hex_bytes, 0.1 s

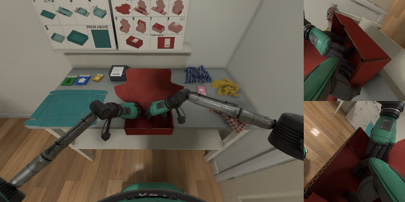R 25 545 351, -1 99 14, -100 -1 -3, 48, tips 15 18 124, 21 80 125, 4 81 125, -12 82 122, -28 84 109. L -119 523 363, -17 82 55, -98 -14 -10, 31, tips 15 -30 123, 21 -79 126, 4 -74 125, -12 -75 122, -27 -77 109. Base. Head 0 45. Camera 1363, 0 75 66, 100 0 0

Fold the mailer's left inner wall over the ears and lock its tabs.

80080080080080080072980080080080080080080080080080080080080080080080780C8067FF7F27FFD9B8017EB7FD8008107FF800811804800800800800800800800800800800800
